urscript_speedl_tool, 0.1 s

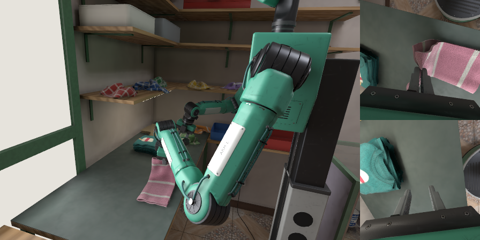R 29 455 1126, -25 96 12, 89 28 -37, 39. L -48 462 865, -2 92 39, -19 38 -91, 5. Base. Camera 1387, 1 28 96, 100 -5 0

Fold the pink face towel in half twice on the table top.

speedl(in_tool([0.000, 0.000, 0.000, 0.00, 0.00, 0.00]), a=5) # right
rq_move(163) # right
speedl(in_tool([-0.014, 0.113, -0.070, 0.38, -0.03, -0.03]), a=5) # left
rq_move(244) # left
set_base([0.000, 0.000, 0.00])
